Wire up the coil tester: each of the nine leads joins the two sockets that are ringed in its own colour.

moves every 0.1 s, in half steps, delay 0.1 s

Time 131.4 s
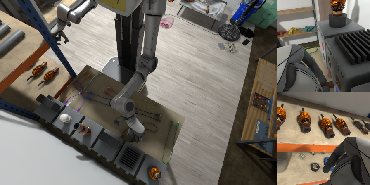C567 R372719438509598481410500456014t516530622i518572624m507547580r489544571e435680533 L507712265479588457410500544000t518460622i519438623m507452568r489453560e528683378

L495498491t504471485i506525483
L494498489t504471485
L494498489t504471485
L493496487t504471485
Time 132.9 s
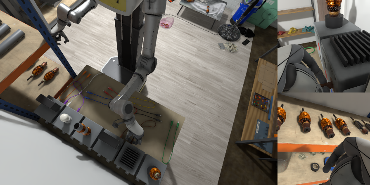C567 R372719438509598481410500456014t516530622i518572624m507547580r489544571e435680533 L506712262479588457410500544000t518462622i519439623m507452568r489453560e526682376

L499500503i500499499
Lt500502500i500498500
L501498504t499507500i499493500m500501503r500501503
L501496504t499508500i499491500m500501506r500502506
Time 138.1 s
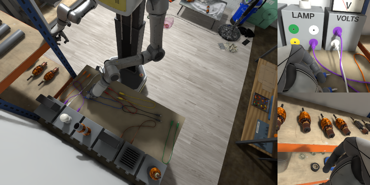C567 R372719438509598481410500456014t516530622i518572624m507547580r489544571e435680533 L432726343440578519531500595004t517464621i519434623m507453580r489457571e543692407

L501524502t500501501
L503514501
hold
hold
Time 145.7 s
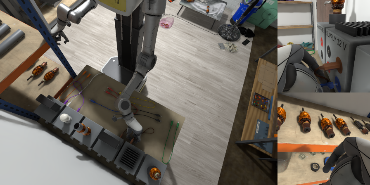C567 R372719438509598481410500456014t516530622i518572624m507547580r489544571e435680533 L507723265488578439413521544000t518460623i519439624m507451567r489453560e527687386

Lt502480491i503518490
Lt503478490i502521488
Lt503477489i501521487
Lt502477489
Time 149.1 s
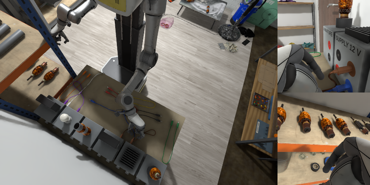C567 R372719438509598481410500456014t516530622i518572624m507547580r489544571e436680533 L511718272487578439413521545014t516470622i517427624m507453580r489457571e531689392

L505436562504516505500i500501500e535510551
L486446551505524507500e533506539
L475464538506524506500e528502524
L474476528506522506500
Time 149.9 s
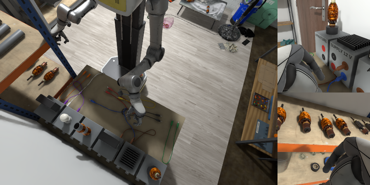C567 R372719438509598481410500456014t516530622i518572624m507547580r489544571e435680533 L503703290466581453429511570014t516470622i518428624m507453580r489457571e543691406

L433488551508552504500e557488499
L426492556507556502500e559482492
L423496557506560500500
L421496558506560500500
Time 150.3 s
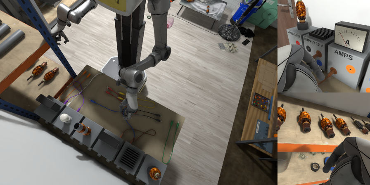C567 R372719438509598481410500456014t516530622i518572624m507547580r489544571e435680533 L488701302451583472459506591013t516470622i518428624m507453580r489457571e553689406

L421498558506560500500
L420498556506560498500
L424498555506558498500e539468442
L427500551506554498500e529468437
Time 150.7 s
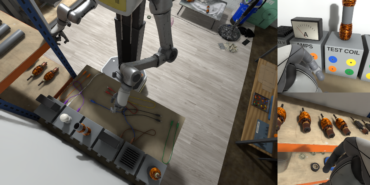C567 R372719438509598481410500456014t516530622i518572624m507547580r489544571e435680533 L472701314446584497500503600013t516470622i518428624m507453580r489457571e562685400

L435510544504544499500e514476449
L444520535502534499500
L461526522502520499500
L479526512502510499500
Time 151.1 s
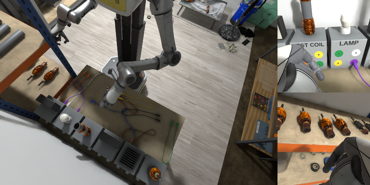C567 R372719438509598481410500456014t516530622i518572624m507547580r489544571e435680533 L460705323449585514528501596013t516470622i518428624m507453580r489457571e565680390

L489516506
hold
hold
hold
L490504501498504501500t501497500i501504500
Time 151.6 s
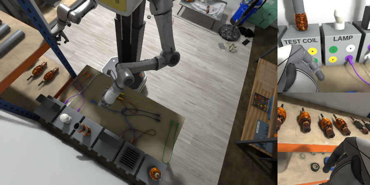C567 R372719438509598481410500456014t516530622i518572624m507547580r489544571e435680533 L458708324450585516530500595013t516470622i518428624m507453580r489457571e563680389

L476512504498508501500t500497499i500504498
L458522507500512500500t501487497i502513495m500500498r500499498
L446530509500514500500t500498500i500502500m500500501r500499500
L438534509500518500500t500495499i501505499m499500500
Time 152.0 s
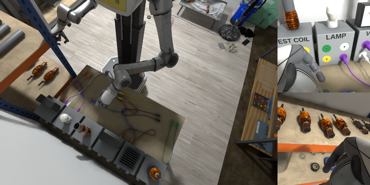C567 R372719438509598481410500456014t516530622i518572624m507547580r489544571e435680533 L452711325451585519536500593002t518463621i519436621m507453579r489456570e560681388

L438538509500518500500t499504502i499496503m500500501r500501501
L452538509500514500500
L472538506
L491534503498502501500t500501500
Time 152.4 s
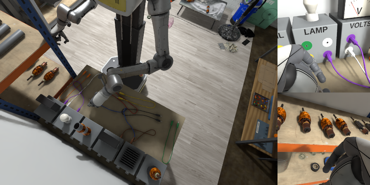C567 R371719438509598481410500456014t516530622i518572624m507547580r489544571e435680533 L440719327453585525546500589005t517465622i518434624m507453580r489457571e552682383

L499528503
L501526502
L501526502
L501526502
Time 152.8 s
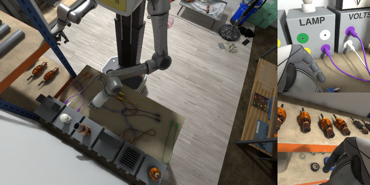C567 R372719438509598481410500456014t516530622i518572624m507547580r489544571e435680533 L440726327453585524547501588006t517465622i518433624m507453580r489457571e550683384

L501522502
L501514502
hold
hold
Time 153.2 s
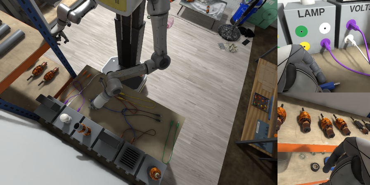C567 R372719438509598481410500456014t516530622i518572624m507547580r489544571e435680533 L440730327453585524547501588006t517465622i518433624m507453580r489457571e549684386

hold
hold
hold
hold
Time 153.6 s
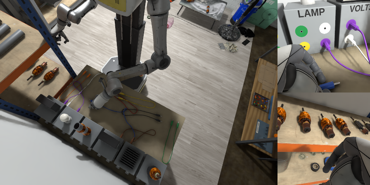C567 R372719438509598481410500456014t516530622i518572624m507547580r489544571e435680533 L440730327453585524547501588006t517465622i518433624m507453580r489457571e549684386

hold
hold
hold
hold
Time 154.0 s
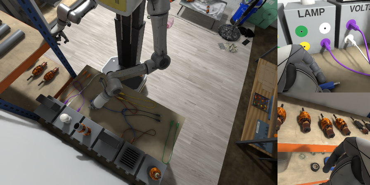C567 R372719438509598481410500456014t516530622i518572624m507547580r489544571e435680533 L440730327453585524547501588006t517465622i518433624m507453580r489457571e549684386

Lt500498500i500502500
Lt501495500i501505500
Li501505500
Lt501495500i501506500
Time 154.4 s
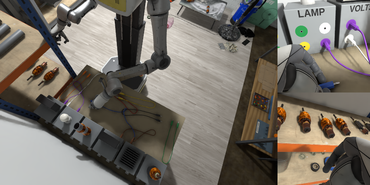C567 R372719438509598481410500456014t516530622i518572624m507547580r489544571e435680533 L440730327453585524547501588002t517463622i519436624m507453580r489457571e549684386

Lt500496499i500504498
Lt501488495i502512493m500500498r500499498
Lt502481491i504519488m500500496r500500497
Lt502479490i504520487r500500497
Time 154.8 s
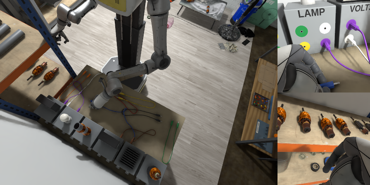C567 R372719438509598481410500456014t516530622i518572624m507547580r489544571e435680533 L440730327453585524547501589000t518461622i519438623m507453579r489456570e549684386

Lt502479491m500500497r500500497
Lt502479491i504519489m500500497r500500497
Lt502479491m500500497r500500497
Lt502479491m500500497r500500497
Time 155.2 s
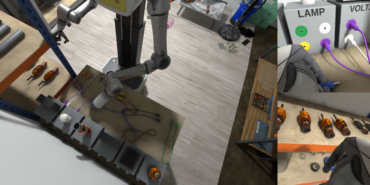C567 R372719438509598481410500456014t516530622i518572624m507547580r489544571e435680533 L440730327453585524547501588000t518460622i520439623m507453574r489457566e549684386

Lt502479491m500500497r500499497
L503498501t502479491m500500497r500499497
L513496495t502479490m500500497
L528492488t502479490m500499497r500499498
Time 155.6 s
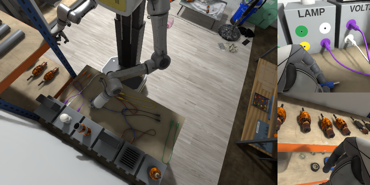C567 R372719438509598481410500456014t516530622i518572624m507547580r489544571e435680533 L440730327453585524547501588000t518460622i519439623m507453571r489456562e549684386

L539482480t502479490
L543474478t502479490r500499499
L536466483t502479490r500498499
L526462489502496499500t502479490
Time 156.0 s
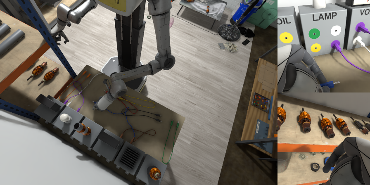C567 R372719438509598481410500456014t516530622i518572624m507547580r489544571e435680533 L447726323453585524547501589000t518460622i519439623m507452568r489455561e555681383

L521460488502484499500t502479490
L521458486500474500500t502479490
L522458484500462500500t502479490
L524460483500454500500t502479490e469532551
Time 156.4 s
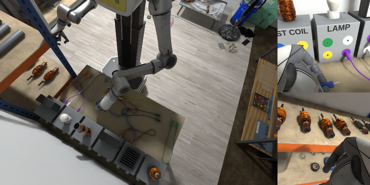C567 R372719438509598481410500456014t516530622i518572624m507547580r489544571e435680533 L452718319450585518535500594000t518460622i519439623m507452568r489453560e558681385

L526462482500446500500t502479490e454536557
L525462481499444498500t502479490e441534555
L523466481499442498500t502479490e429532551
L523472481499442498500t502479490e424528544
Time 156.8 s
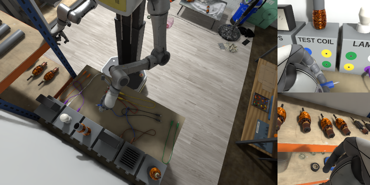C567 R372719438509598481410500456014t516530622i518572624m507547580r489544571e435680533 L457710314447585500498500600000t518460622i519439623m507452568r489453560e550687396

L523478481499440498500t502479490e422522536
L520482480499440498500t502479490e433512515
L520488480499442498500t502479490e454502489
L520494480499442498500t502479490e468496471
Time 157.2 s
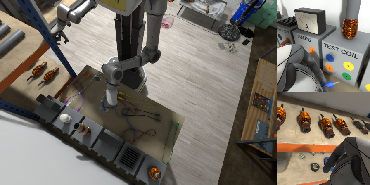C567 R371719438509598481410500456014t516530622i518572624m507547580r489544571e435680533 L462706309452585478458500591000t518460622i519439623m507452568r489453560e536692403

L520498480500442500500t502479490e473492459
L520500478502442499500t502479491i504519490e472488451
L517502475501446497500t502479491e464486451
L511506473499450498500t502479490e449488463
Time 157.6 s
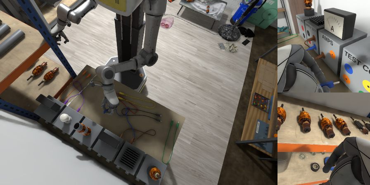C567 R372719438509598481410500456014t516530622i518572624m507547580r489544571e435680533 L467706304464585462426499567000t518460622i519439623m507452568r489453560e530690396

L500518464499462498500t502479490i504519489e444488469
L489526457499476498500t502479490e453486468
L485526463500488500500t502479490e474484463
L489520474500496500500t502479490e497486463
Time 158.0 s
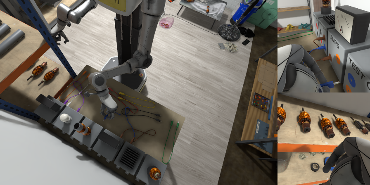C567 R371719438509598481410500456014t516530622i518572624m507547580r489544571e436680533 L466710296475585454412500548000t518460622i519439623m507452568r489453560e520688389

L495510487t502479490e506490475
Lt502479490
Lt502479490
Lt502479490
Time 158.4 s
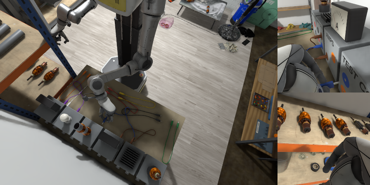C567 R372719438509598481410500456014t516530622i518572624m507547580r489544571e436680533 L465712293475585454412500547000t518460622i519439623m507452568r489453560e520686384

Lt502479490
L499498498502500499500t502479490
L498496494506498498500t502479490
L497494492506498498500t502479490
L497494492503498497500t502479490
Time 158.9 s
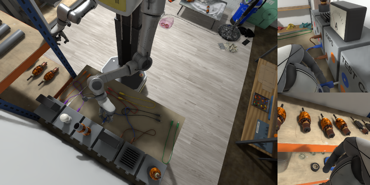C567 R372719438509598481410500456014t516530622i518572624m507547580r489544571e436680533 L465712293476586456412500547000t518460622i519439623m507452568r489453560e519685383

L497498492t502479490
L498498494t502479490
L496498495t502479490
L496498495t502479490
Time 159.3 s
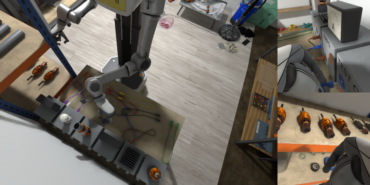C567 R371719438509598481410500456014t516530622i518572624m507547580r489544571e436680533 L464712291478587457411500546000t518460622i519439623m507452568r489453560e517684381

L498498494t502479490
L499498496t502479490
L499498498t502479490
Lt502479490
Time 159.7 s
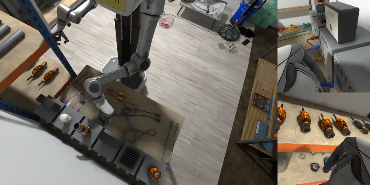C567 R371719438509598481410500456014t516530622i518572624m507547580r489544571e436680533 L463712290478587457411500546000t518460622i519439623m507452568r489453560e516684380

Lt502479490
Lt502479490
Lt503475488i505522487
L499498498t503472485i506525484
L499498496t503471485i506525483
L497498492t503471484i506526483
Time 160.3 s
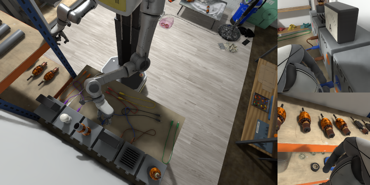C567 R372719438509598481410500456014t516530622i518572624m507547580r489544571e436680533 L463712289478587457411500546000t518460622i519439623m507452568r489453560e516684380

L497498491t503471484
L493498487t503470484
L493500486t503470484
L492498484t503470484
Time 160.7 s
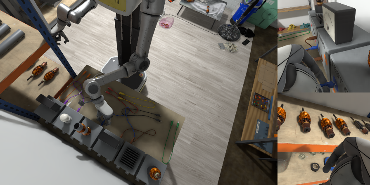C567 R372719438509598481410500456014t516530622i518572624m507547580r489544571e435680533 L462712288478587457411500546000t518460622i519439623m507452568r489453560e515683379

L491498480t503470484
L491498482501500502500t503471485i506526482
Lt503471485
L495498491500500500500t504471485
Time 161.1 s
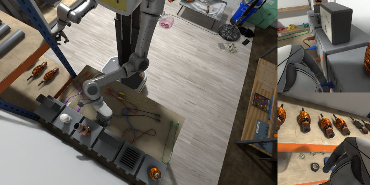C567 R372719438509598481410500456014t516530622i518572624m507547580r489544571e435680533 L462712287478588457411500546000t518461622i519440623m507452568r489453560e514682378

Lt504471485
Lt502477490i504521488
L498498494t501492497i502508496
L500498500t500501500i500500501
L501498502i500499500
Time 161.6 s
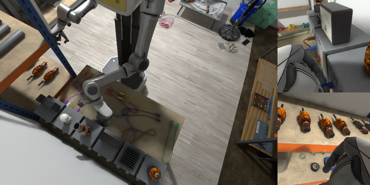C567 R372719438509598481410500456014t516530622i518572624m507547580r489544571e435680533 L462712287478587457411500546000t518461622i520439623m507452568r489453560e514682378

Lt500501500i499499500
Lt500501500
Lt499503500i499498499
L503498503t499507500i499493500m500501503r500501503
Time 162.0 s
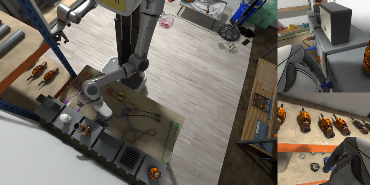C567 R371719438509598481410500456014t516530622i518572624m507547580r489544571e435680533 L462712286478587457411500546002t517463622i519437623m507452568r489453560e514682378

L503494503t499507500i499490500m500501507r500503506
L505484509t499504500i499493500m500502508r500503507
L510470516i500497500m500500507r500502507e510500499
L516452528m499500505r500501505e516504503
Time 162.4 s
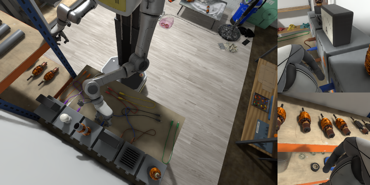C567 R371719438509598481410500456014t516530622i518572624m507547580r489544571e436680533 L462710288478587457411500546012t516469622i518428623m507454575r489456567e514683379

L520442538501502502500m499499504e520508510
L517446549501514502500r500500502e532512518
L511456554500528500500i500501500m500500501e549514523
L502472552499542498500e561512523
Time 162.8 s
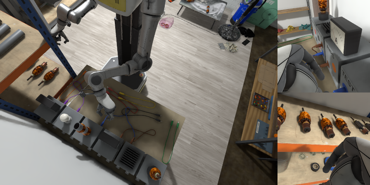C567 R371719438509598481410500456014t516530622i518572624m507547580r489544571e436680533 L465699296474587458414499551013t516469622i518428623m506453580r489457571e519684381

L493486551500552500500e571510521
L488494549500556500500e576504518
L484498546501558502500e579498512
L482498545499560503500e579492508
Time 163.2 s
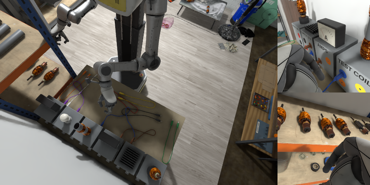C567 R372719438509598481410500456014t516530622i518572624m507547580r489544571e435680533 L463697306462587470438500578012t516469622i518429623m507453580r489457571e533686385

L481500543499560503500e577486502
L481498543501560502500e575480495
L481498541501560502500e572474487
L479498542501560502500e569470480
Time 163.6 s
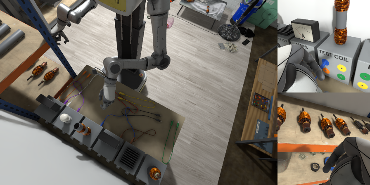C567 R372719438509598481410500456014t516530622i518572624m507547580r489544571e435680533 L459697316453587488475500597012t516469622i518429623m507453580r489457571e548684386

L478498540501560502500e564464471
L478498540501562502500e559458464
L477498538501560504500e554452455
L476498540501560504500
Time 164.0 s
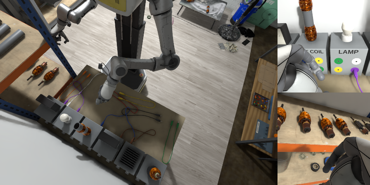C567 R372719438509598481410500456014t516530622i518572624m507547580r489544571e435680533 L454697325452587508517500598012t516469622i518429623m507453580r489457571e561677380

L476498540501560502500
L475496538501560502500
L473496537503560501500
L474498539503560501500
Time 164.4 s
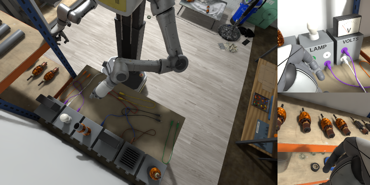C567 R372719438509598481410500456014t516530622i518572624m507547580r489544571e435680533 L449697334459587528556500583012t516469622i518429623m507453580r489457571e568666370

L474498539503560501500
L474496539501560504500
L471496538501560502500
L472500540503560501500
